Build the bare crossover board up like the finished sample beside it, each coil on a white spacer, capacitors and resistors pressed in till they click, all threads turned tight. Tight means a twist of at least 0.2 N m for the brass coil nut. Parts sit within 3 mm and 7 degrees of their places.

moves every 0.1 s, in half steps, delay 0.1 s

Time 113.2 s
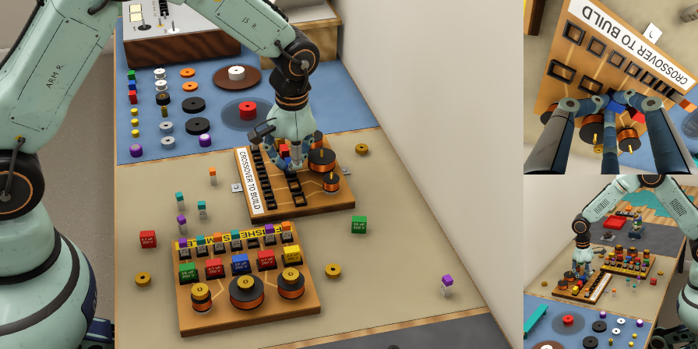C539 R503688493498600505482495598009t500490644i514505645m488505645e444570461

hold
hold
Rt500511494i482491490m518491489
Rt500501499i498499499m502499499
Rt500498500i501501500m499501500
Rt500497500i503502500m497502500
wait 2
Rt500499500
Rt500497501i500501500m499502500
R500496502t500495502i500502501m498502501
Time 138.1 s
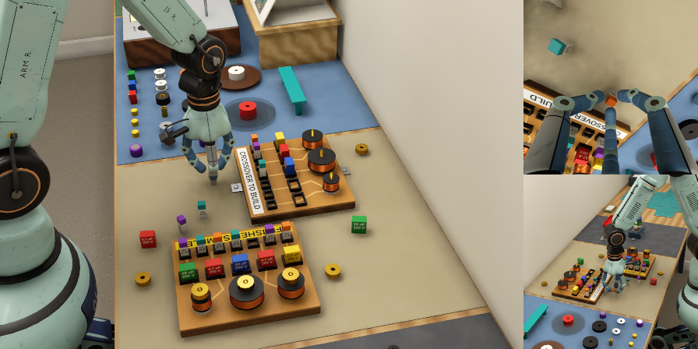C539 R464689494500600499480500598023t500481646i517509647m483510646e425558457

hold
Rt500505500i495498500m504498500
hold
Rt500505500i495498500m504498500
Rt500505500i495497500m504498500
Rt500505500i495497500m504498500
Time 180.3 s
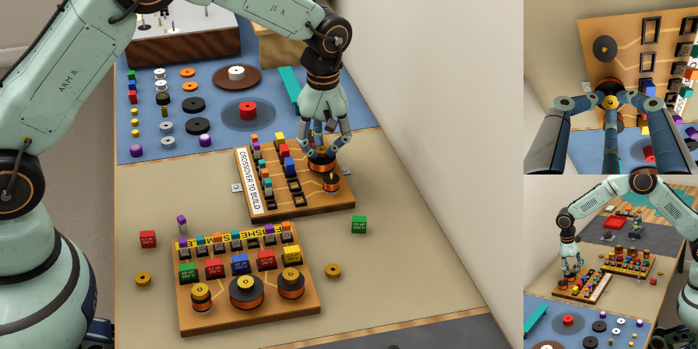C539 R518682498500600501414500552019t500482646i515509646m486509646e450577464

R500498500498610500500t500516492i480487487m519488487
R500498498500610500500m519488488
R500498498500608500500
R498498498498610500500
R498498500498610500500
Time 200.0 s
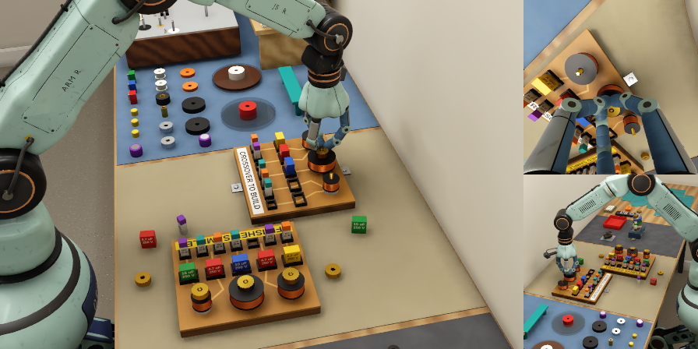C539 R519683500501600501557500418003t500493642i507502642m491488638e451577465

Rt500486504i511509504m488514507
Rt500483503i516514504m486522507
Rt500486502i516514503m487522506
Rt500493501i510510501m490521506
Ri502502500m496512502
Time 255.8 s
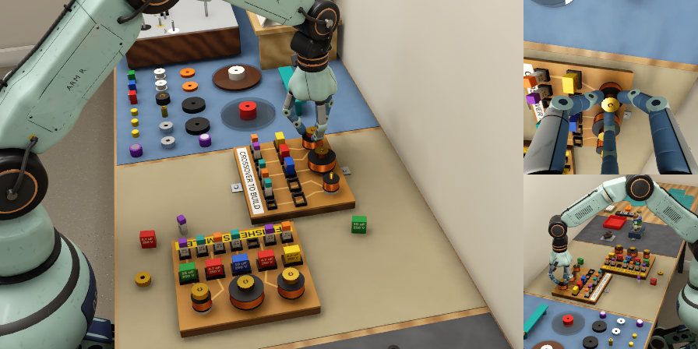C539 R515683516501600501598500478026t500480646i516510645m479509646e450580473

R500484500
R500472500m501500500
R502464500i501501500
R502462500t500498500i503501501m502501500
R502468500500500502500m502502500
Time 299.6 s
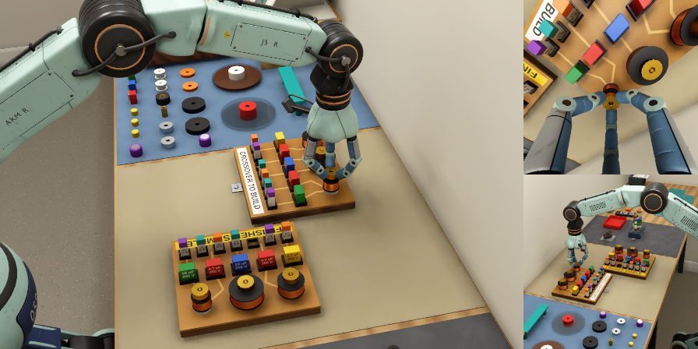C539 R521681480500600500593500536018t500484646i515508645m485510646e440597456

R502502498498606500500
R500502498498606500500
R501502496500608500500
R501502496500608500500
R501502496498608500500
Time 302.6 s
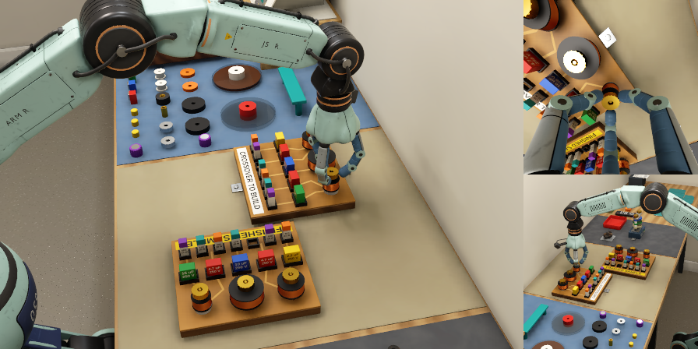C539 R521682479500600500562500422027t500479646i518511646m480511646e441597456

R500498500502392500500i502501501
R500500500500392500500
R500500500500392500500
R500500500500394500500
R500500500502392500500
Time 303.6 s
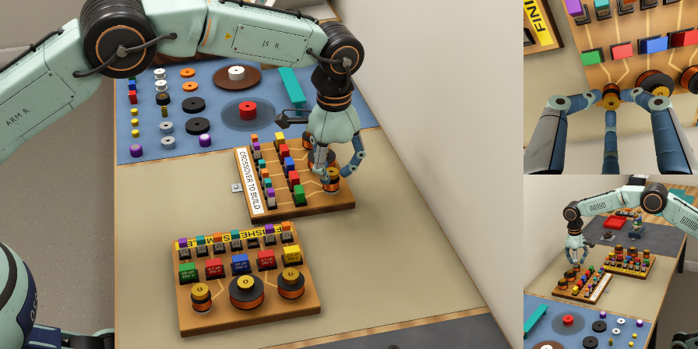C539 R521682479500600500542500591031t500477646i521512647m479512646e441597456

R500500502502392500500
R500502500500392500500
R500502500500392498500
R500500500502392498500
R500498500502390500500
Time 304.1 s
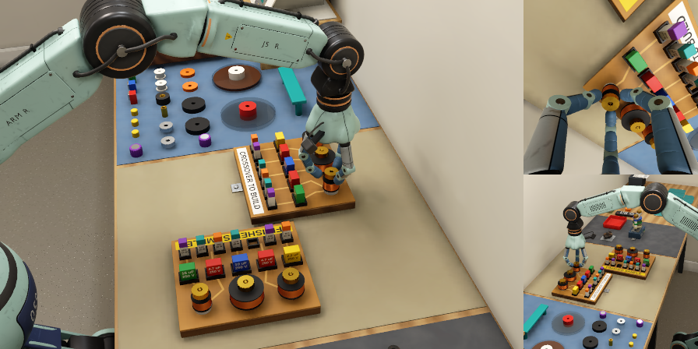C539 R521682479500600501445500583031t500477646i521512647m479512646e441597456

R500500500500390500500
R500500500500394500500
R500500500500400500500
R500500500500436500500
R500500500500476500500
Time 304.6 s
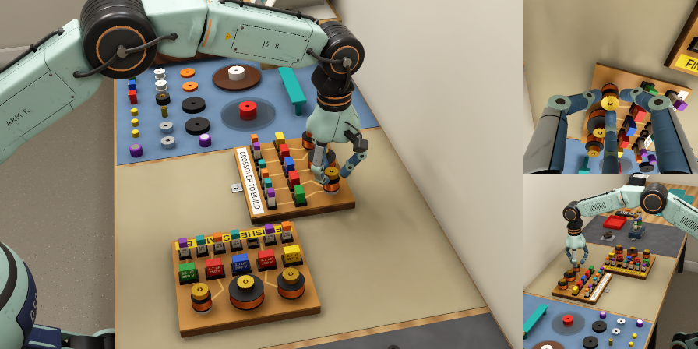C539 R521682479500600500400500503031t500477646i521512647m479512646e441597456

hold
hold
Rt500504500i496497500m503498500
hold
Rt500504501i496497500m503498501
Rt500499501i495497500m504498501
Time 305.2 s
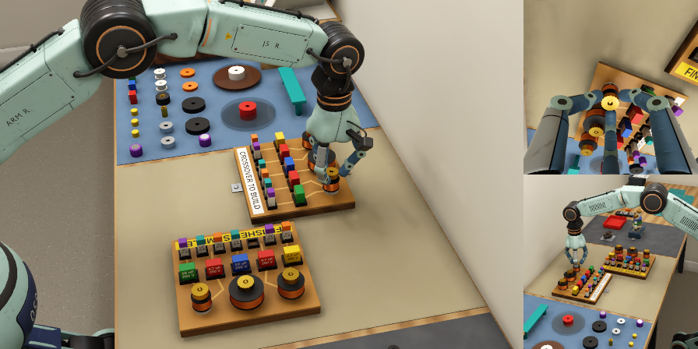C539 R521682479500600500400500498026t500479646i518510647m481511646e441597456

Rm504498500
Ri499500500m505497500
Rt500506498i494497497m506497497
Rt500513495i486492492m514492492
R500502500500508500500t500514494i483491490m516491490
R500500500500546500500
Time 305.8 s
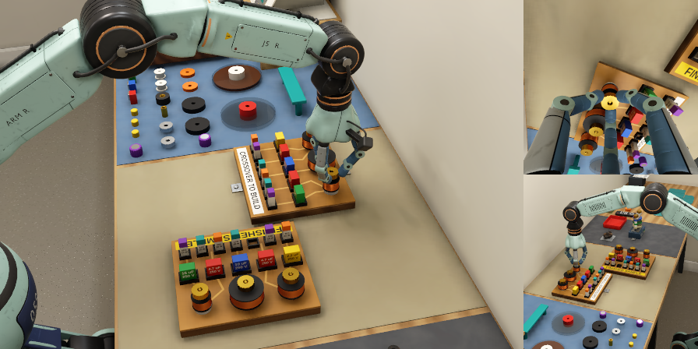C539 R521682479500600500400500498020t500481647i515508647m485509647e441597456

R500500500500586500500
R500500500500604500500i483492491m516490491
R500498500498610500500t500514493i481491489m518489489
R500498500498612500500t500516492i479491487m520487487
R500500500500610500500i477490487
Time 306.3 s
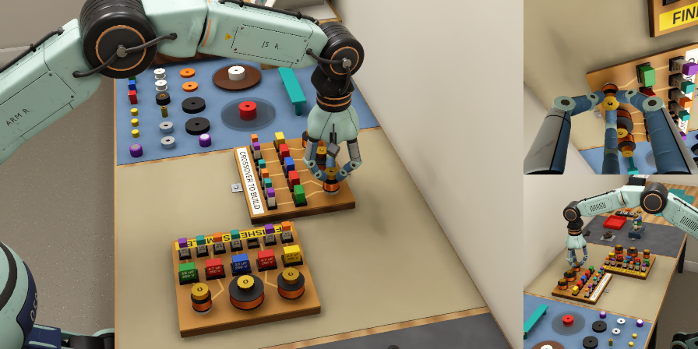C539 R521682479500600500425500566019t500482646i515507646m485509646e441597456

R500498498500610500500t500516492m521487486
R500498498498610500500
R500498500498608500500m520487487
R500498498500608500500
R500498498500610500500
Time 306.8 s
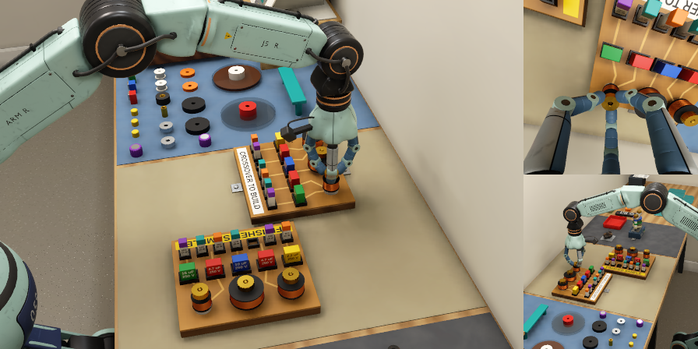C539 R521682480500600500518500598018t500482646i515508646m485510646e441597456

R500498498500610502500i477491486m521486486
R500498498500610502500
R500498498498610500500
R500498498498610500500
R500498498500608500500
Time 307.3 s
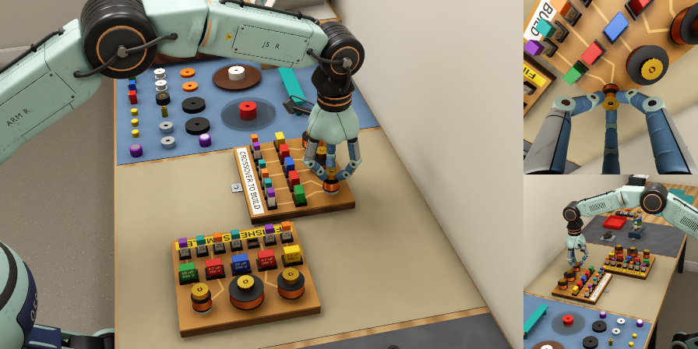C539 R522682480500600500594500534018t500483646i515508646m485510646e441597456

R498498498500610500500
R498498498498608500500
R498498498498610502500i476492486
R498498498500610502500
R498498498500610500500
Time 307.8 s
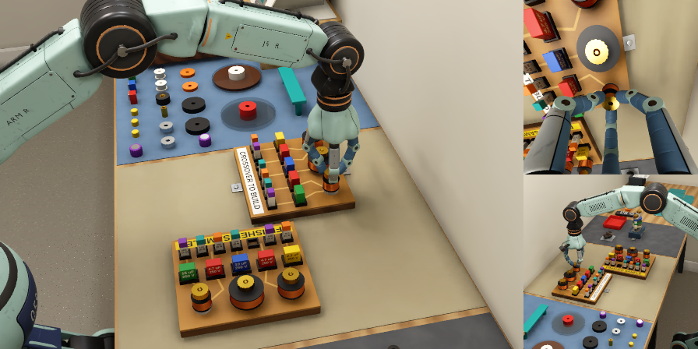C539 R522682480500600500578500438018t500482646i515508646m485510646e441597456

R498498498498610500500
R498498498498608500500
R498498500500608500500
R498498500500610500500
R498498500500610502500i476492486m520487487
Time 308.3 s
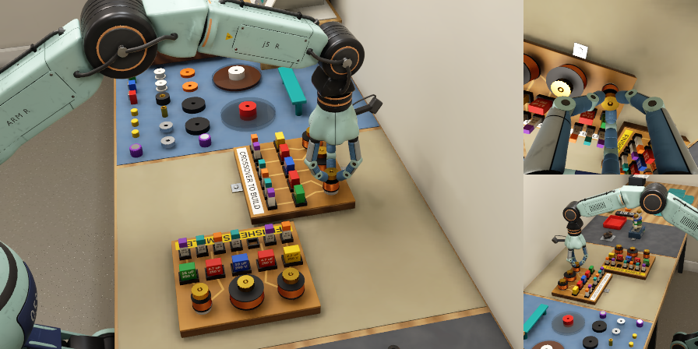C539 R522682479500600500487500401018t500482646i514508646m485509646e441597456

R498498500500610502500
R498498500498600500500
R498498500498562500500
R498498502500522500500
hold
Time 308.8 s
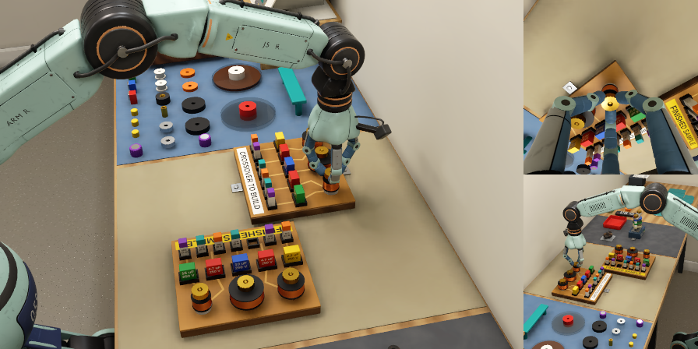C539 R522682479500600500414500449018t500482646i514509646m484509647e441597456

Rm522487486
Rt500512495i482493491m517490491
R498498502500496500500t500504498i494498497m506497497
R498500502500484500500t500499500i501501500m499500500
R498500502500448500500t500497500i502502500m497502500
R498500500502412500500t500496500i503502500m496502500
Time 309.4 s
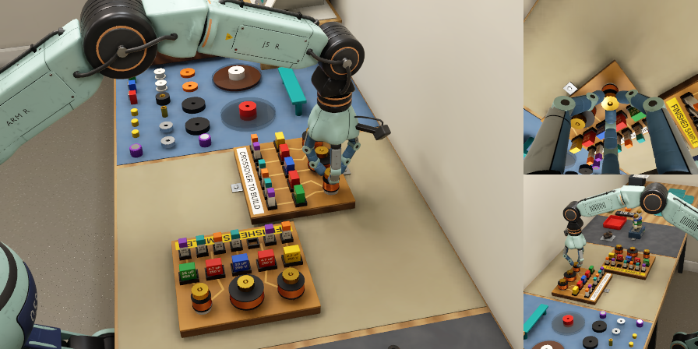C539 R522682479500600500416500445021t500481646i515509647m483509647e441597456

R500500500502394500500
R502500500500390500500t500499500
R500500500500392500500i503501500m499501500
R500500500502390500500t500499500
R500500500502390500500
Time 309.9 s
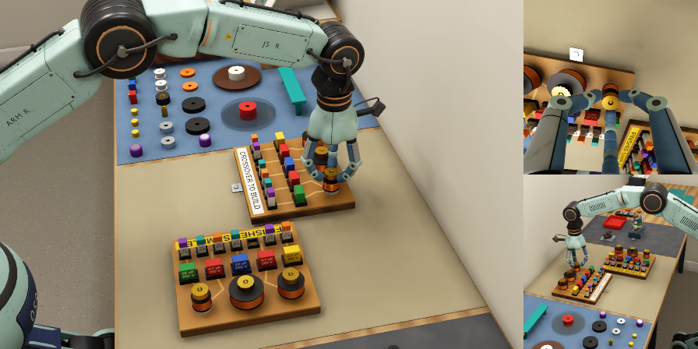C539 R521682479500600500494500400029t500477646i518511647m480511647e441597456

R500500500502392498500
R500500500502390498500i501500500
R500500500500392500500
R500500500500392500500
R500500500500392500500
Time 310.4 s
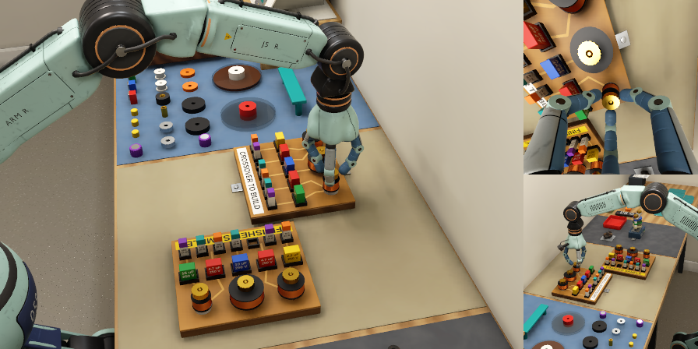C539 R521682479500600500587500452031t500476646i521512647m480512647e441597456

R500500500500390500500
R500500500502390500500
R500500500502392500500
R500500500500390500500
R500500500500392500500
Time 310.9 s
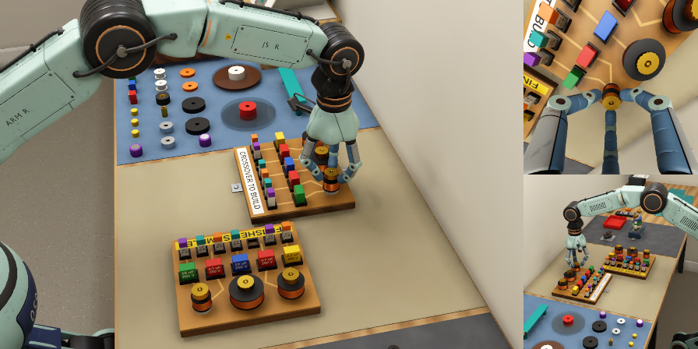C539 R521682479500600501591500541031t500476646i521512647m480512647e441597456

R500500500500390500500
R500500500502392500500
R500500500502392500500
R500500500500392498500
R500500500500392498500
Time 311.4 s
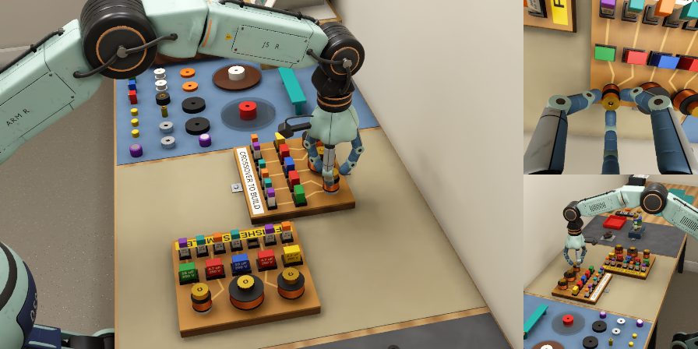C539 R521682479500600501513499599031t500476646i521512647m480512647e441597456

R500500500500392500500
R500500500500392500500
R500500500502392500500
R500500500502390500500
R500500500500392500500
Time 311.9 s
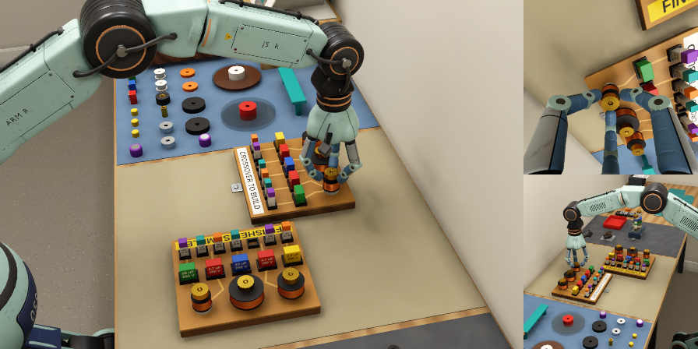C539 R521682479500600501422500562031t500476646i521512647m480512647e441597456

R500500500500400498500
R500500500500438498500
R500500500500478500500
hold
hold
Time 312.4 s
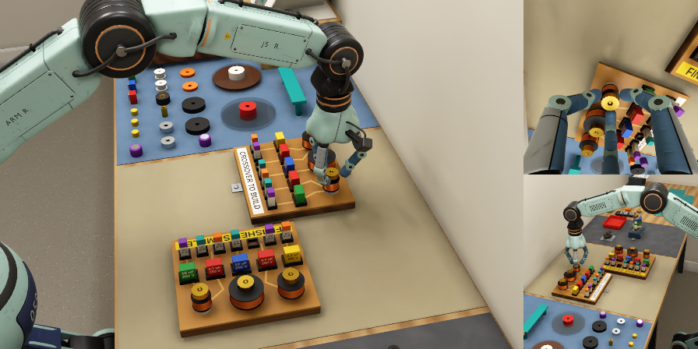C539 R521682479500600500400500498031t500476646i521512647m480512647e441597456

Rt500505500i496498500m505497500
hold
Rt500505500i496498500m505497500
Rt500499500i496497500
Rt500499500i496497500m501500499
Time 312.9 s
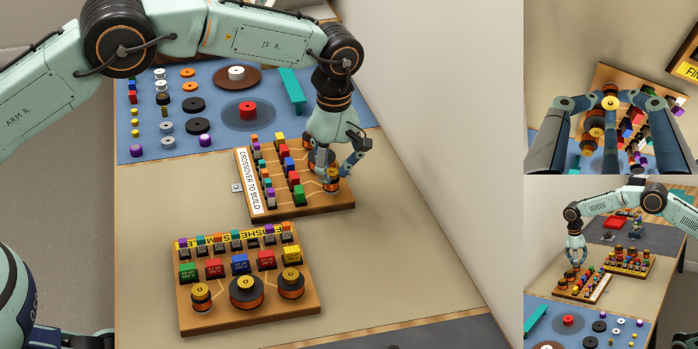C539 R521682479500600500400500499023t500479647i516509647m483510647e441597456

Ri495497500
Rt500508497i492496496m510494495
Rt500513495i486493492m516491492
R500500500500506500500i487493492
R500500500500544500500t500512495i485491491m517490491
R500498500500588500500
R500498498500606500500t500512494i484491490m518490490
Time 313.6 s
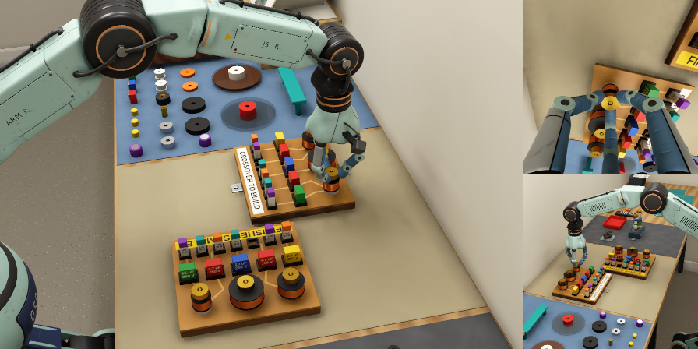C539 R521682480500600501405500532019t500481646i515508647m485509646e441597456

R500500498500608500500t500514493i482490489m519489489
R500498498498610502500t500516492i480489487m522488487
R500498498498610502500t500516492i479488486m522488486
R500498500500610500500m523488486
R498498498500610500500
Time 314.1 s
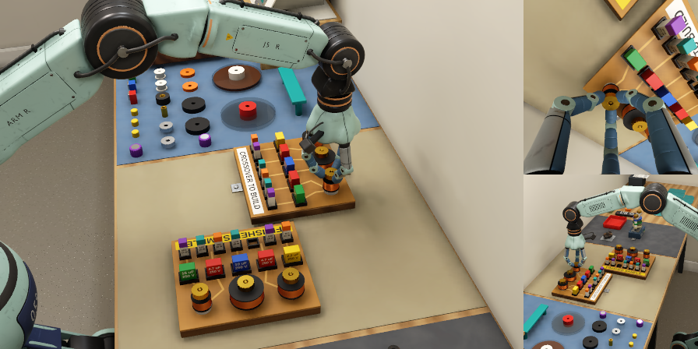C539 R522682480500600500467500594019t500482646i515508646m485509646e441597456

R498498498500610500500
R498498500498612502500
R498498500498610502500i479489487
R498498500500610500500
R498498500500610500500
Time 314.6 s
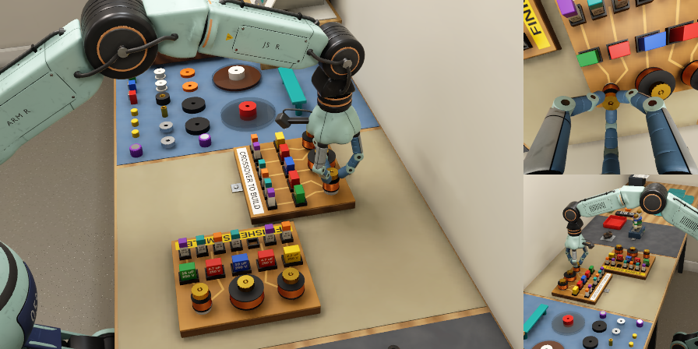C539 R522682479500600500564500577019t500482646i515508646m485509646e441597456

R498498500500610502500
R498498500500610502500
R498498500498610500500
R498498500498610500500
R500498500500610500500
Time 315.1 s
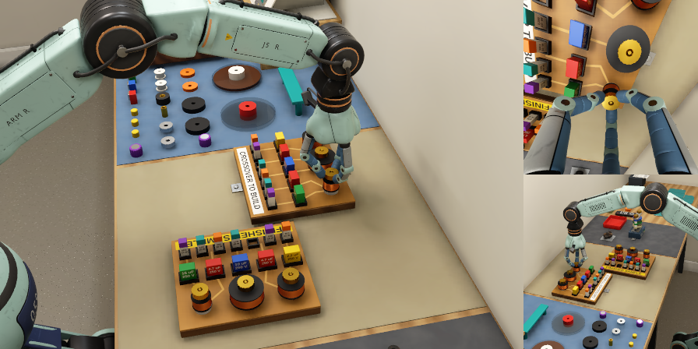C539 R522682479500600500599500484019t500482646i516508647m486510646e441597456

R500498500500610500500
R500498500500608500500i477490486
R500498500500608500500
R500498500500608500500
R500498500500610502500
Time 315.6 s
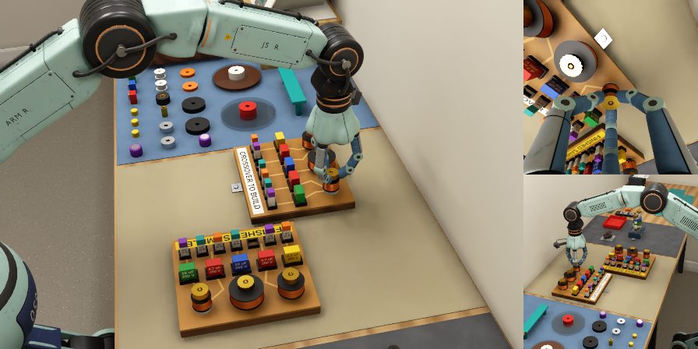C539 R521682479500600501529501404019t500482646i515508646m486509646e441597456

R500498500500612502500
R500498500498610500500
R500498500498608500500
R500498500500608500500
R500498498500602500500
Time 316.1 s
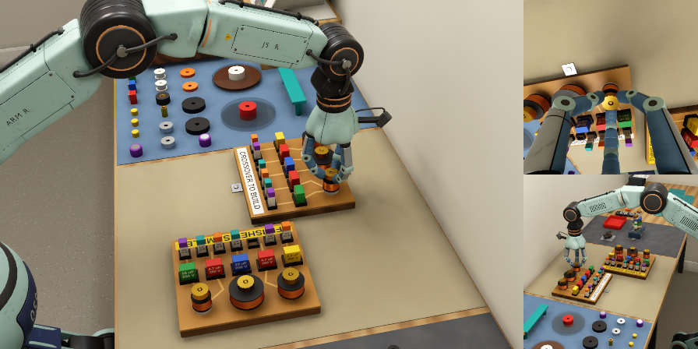C539 R521682480500600501440501420019t500482646i515508646m486509646e441597456

R500496498500564500500
hold
R500498498500504500500
hold
hold
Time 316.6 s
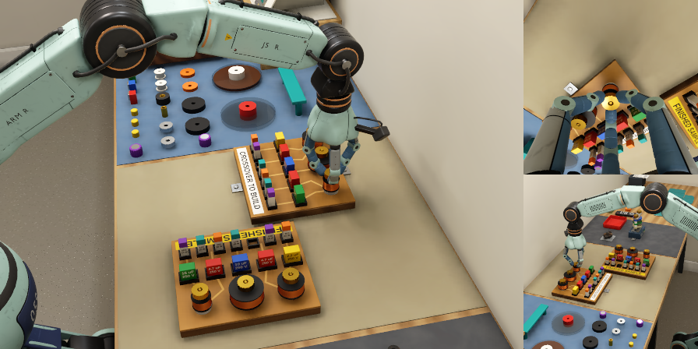C539 R522682480500600501414501449019t500482646i515508646m485509646e441597456

R500498500500494500500t501512495i483492491m518491491
R500498500500484500500t500504498i494497497m506497497
R500498500500448500500t500499500i501500500m499500500
R500500500500412500500t500497500i503501500m498501500
R500500500500396500500t500496500i504502500m497502500
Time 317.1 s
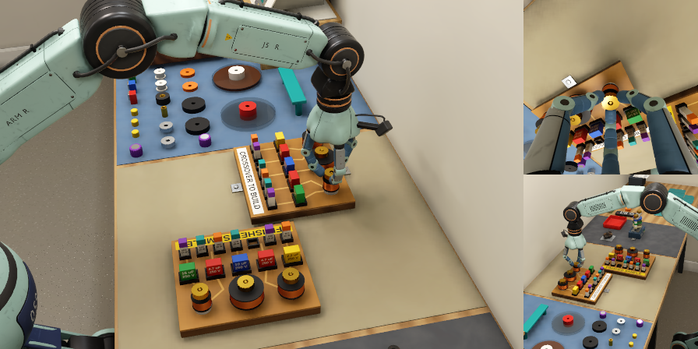C539 R522682479500600501439501421023t500480646i517510647m483510647e441597456

R500500500500392500500
R500500500500392500500t500499500
R500500500502390500500t500499500i502501500m498501500
R500502500502392500500
R500502498502390498500
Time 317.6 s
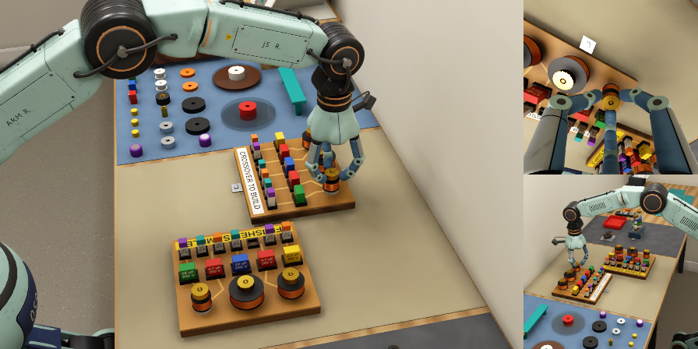C539 R522682479500600501525501403030t500477646i520512647m480511647e441597456

R498500500500390498500
R498498500500392500500
R500500500500390500500
R502500500502392500500
R500500500500392500500
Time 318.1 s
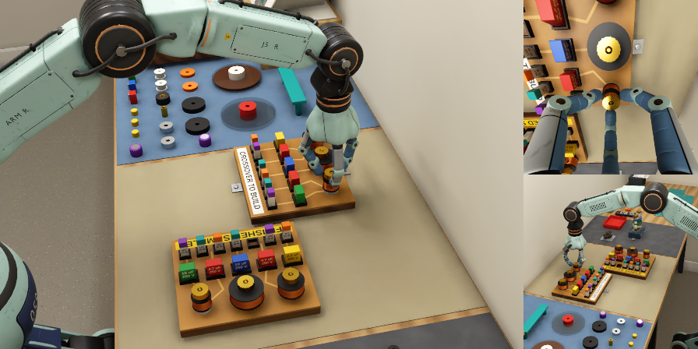C539 R522682479500600501598500481031t500477646i521512647m480512647e441597456

R500500500500390500500
R500500500500392500500
R500500500500392500500
R500500500502390500500
R500500500502392500500
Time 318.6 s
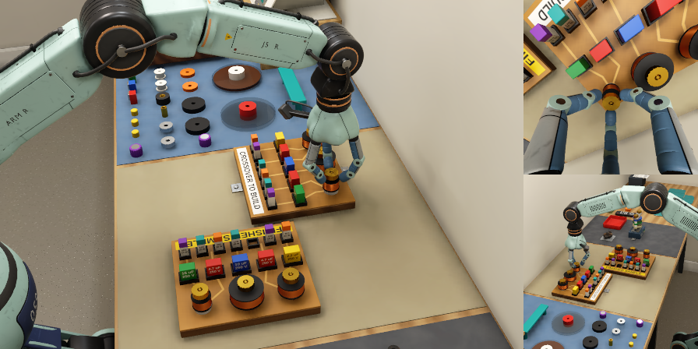C539 R521682479500600501567499574031t500477646i521512647m480512647e441597456

R500500500500392500500
R500500500500392500500
R500500500500390500500
R500500500500394498500
R500500502502392498500
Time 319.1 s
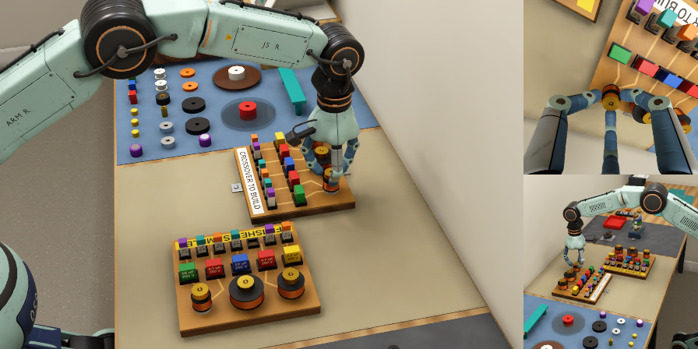C539 R522682479500600500482500598031t500477646i521512647m480512647e441597456

R500500500502392500500
R500500500500392500500
R500500500500392500500
R500500500500390500500
R500500500500398500500
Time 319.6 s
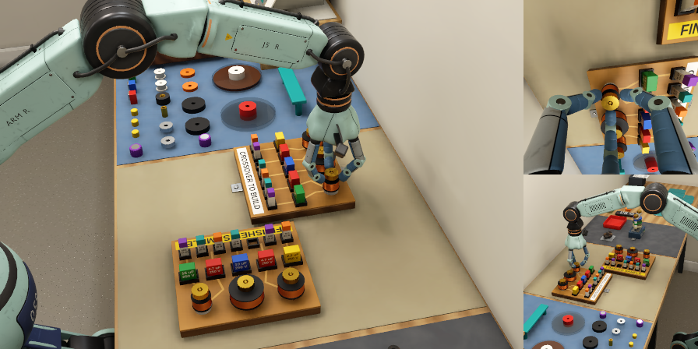C539 R521682479500600500407500536031t500477646i521512647m480512647e441597456

R500500500500438498500
R500500500500478498500
hold
hold
Rt500509501i496497500m505497500
hold
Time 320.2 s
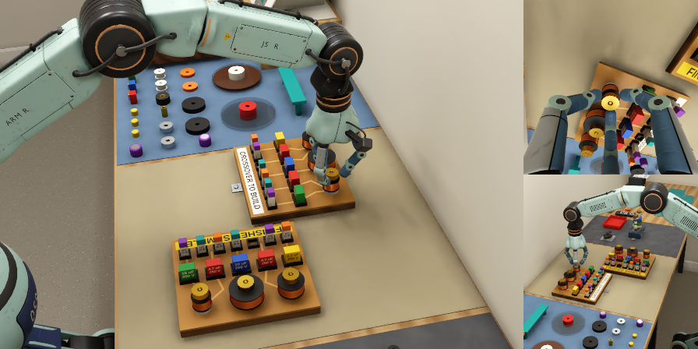C539 R522682479501600500400501498031t500477646i521512647m480512647e441597456

Rt500505500i495497500m505497500
Rt500500499i495497500m502499499
Rt500502499i499500500m503498499
Rt500514494i488493493m514492492
Rt500524488i477487484m525486484
Rt500527486i473484481m529483480
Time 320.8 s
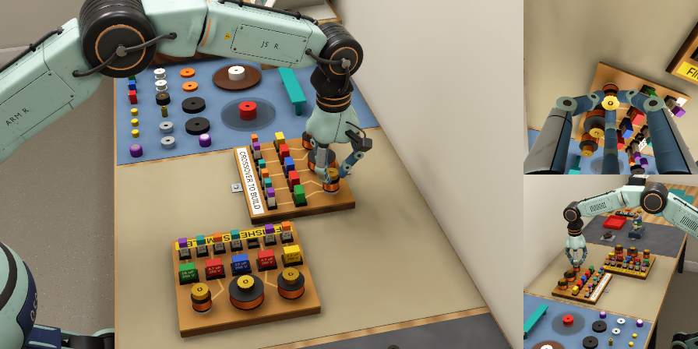C539 R522682480501600500400501499019t500483647i515509646m484509647e441597456

R498498500500524502500t500528484i472483479m530482478
R498498500500568502500t500528483i471482477m531481476
R498498498500598500500
R498498498500610500500
R498498500500610500500
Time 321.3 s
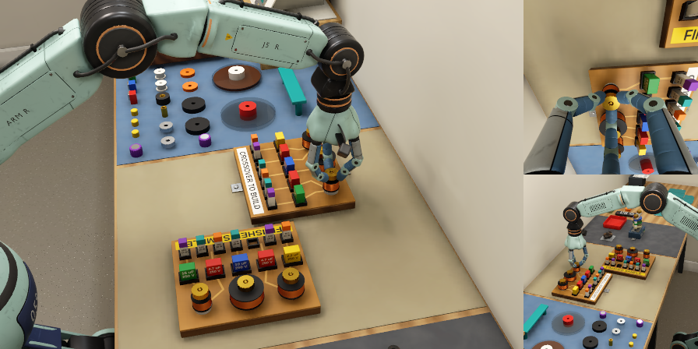C539 R522682479501600501413500550018t500484647i514509646m485510646e441597456

R498498500500610502500
R498498500500610502500i471481477m529479476
R498498500500608502500
R498498500500608500500
R500498500498608500500i472481477m528477476
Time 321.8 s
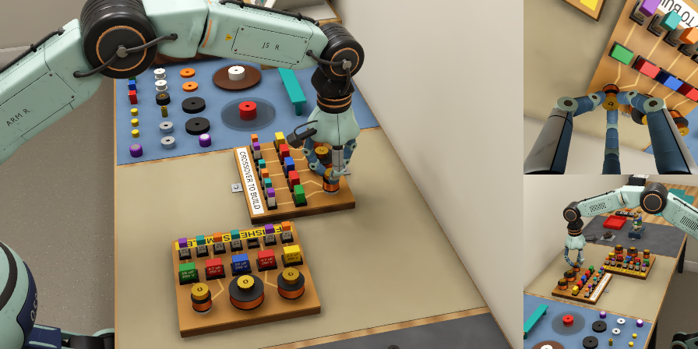C539 R522682479500600501498499600017t500484647i514509646m486511646e441597456

R500498500500610502500
R500498500500608500500
R500498500500608500500
R498498500500612500500
R500498500500608500500
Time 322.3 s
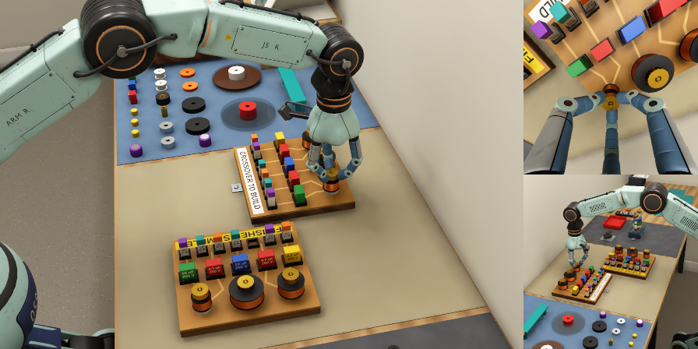C539 R522682479500600501585500553017t500484647i514509646m486511646e441597456

R500498500500608500500i472480477m527476477
R498498500500608500500
R498498500500610500500
R498498500500610500500
R498498500500610500500
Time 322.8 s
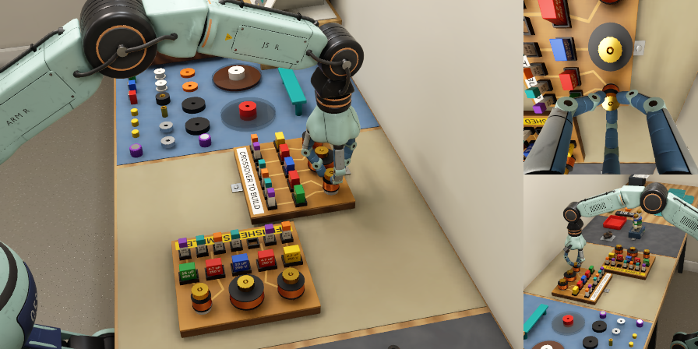C539 R522682480500600501589500455017t500484647i514509646m486510646e441597456

R498498500500608502500
R498498500500610502500
R498498500498608500500
R498498500498608500500
R498498500500610500500
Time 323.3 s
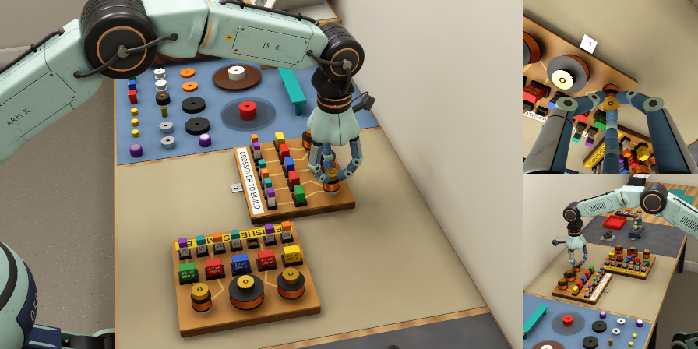C539 R522682479500600500509500400017t500483647i514509646m486510646e441597456

R498498500500610500500
R498496500498610500500i472481478m526476478
R500496500498610502500
R500498500500584502500
R498498500500540500500
